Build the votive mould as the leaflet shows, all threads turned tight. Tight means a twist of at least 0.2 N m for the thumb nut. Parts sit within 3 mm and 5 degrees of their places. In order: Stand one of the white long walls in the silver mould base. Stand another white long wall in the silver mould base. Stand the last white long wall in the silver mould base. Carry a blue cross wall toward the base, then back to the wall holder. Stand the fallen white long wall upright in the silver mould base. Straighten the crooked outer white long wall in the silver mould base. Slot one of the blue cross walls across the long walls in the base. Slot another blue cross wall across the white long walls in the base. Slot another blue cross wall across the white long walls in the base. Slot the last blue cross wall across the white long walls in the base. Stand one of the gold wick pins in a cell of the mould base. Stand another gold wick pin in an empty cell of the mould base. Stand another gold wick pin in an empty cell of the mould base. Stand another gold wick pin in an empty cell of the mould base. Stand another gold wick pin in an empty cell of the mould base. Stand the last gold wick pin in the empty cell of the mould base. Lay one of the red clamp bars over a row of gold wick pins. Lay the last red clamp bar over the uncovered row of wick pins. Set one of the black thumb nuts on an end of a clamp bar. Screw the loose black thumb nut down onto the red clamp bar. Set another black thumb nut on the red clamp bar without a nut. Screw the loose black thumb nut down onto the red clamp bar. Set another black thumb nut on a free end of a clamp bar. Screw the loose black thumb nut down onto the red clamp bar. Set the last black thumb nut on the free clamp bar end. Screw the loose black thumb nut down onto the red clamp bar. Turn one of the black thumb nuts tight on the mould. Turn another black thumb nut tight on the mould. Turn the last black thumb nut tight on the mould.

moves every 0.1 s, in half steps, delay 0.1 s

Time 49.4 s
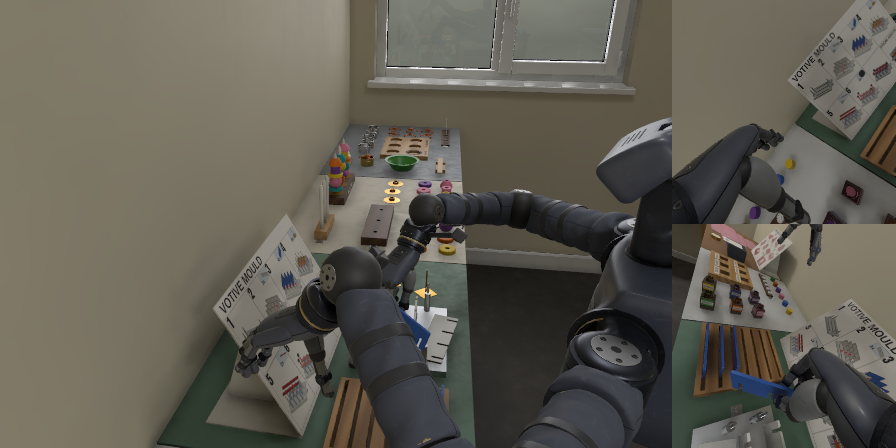C524 R528664502502599488418495442000t515538624i517555625m506544570r490541562l479540556e604633572 L483631418500600500585500447096t515512623i521394624m504394625r487393622l472396602e534621342

R469508417497554497500
R469516417497554497500
R471524419497554497500
R473540428496554498500
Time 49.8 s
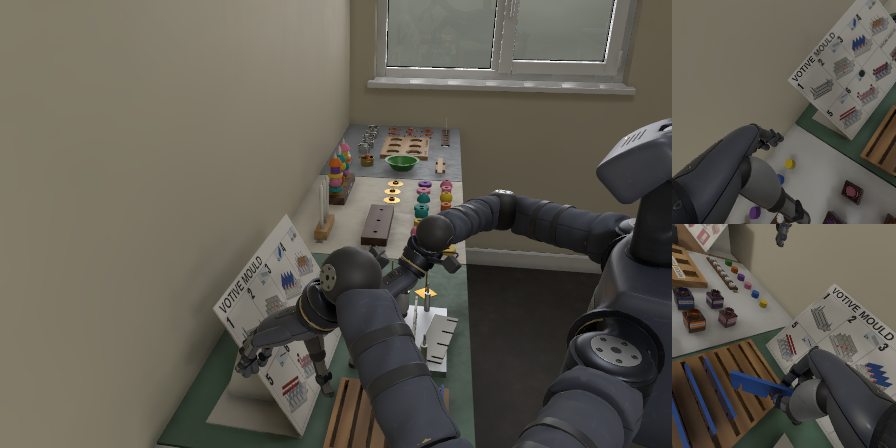C524 R521666484499599486403496478000t515538624i517555625m506544570r490541562l479540556e589632561 L483631418500600500585500447096t515512623i521394624m504394625r487393622l472396602e534621342

R478554439496554498500
R485564459497552497500
R494566478499546499500
R499554493499530499500
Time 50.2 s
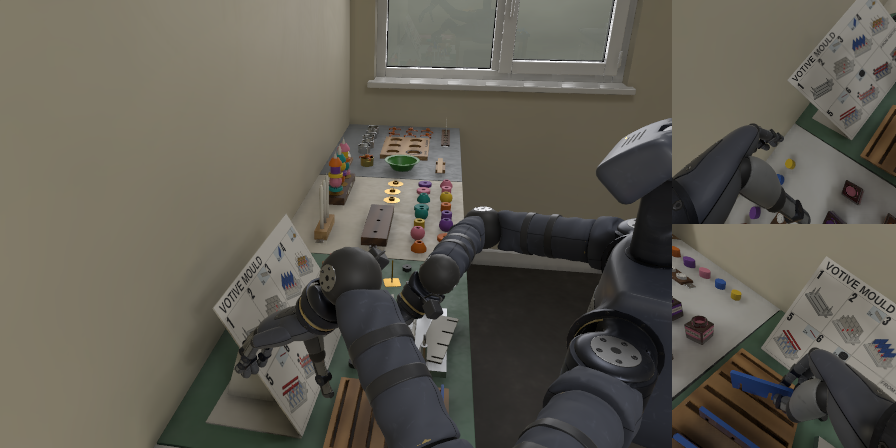C524 R516678473496599485401498516000t515538624i517555625m506544570r490541562l479540556e579640548 L483631418500600500585500447096t515512623i521394624m504394625r487393622l472396602e534621342

R501536499500516500500
R501516501500506500500e498502494
hold
R500500500
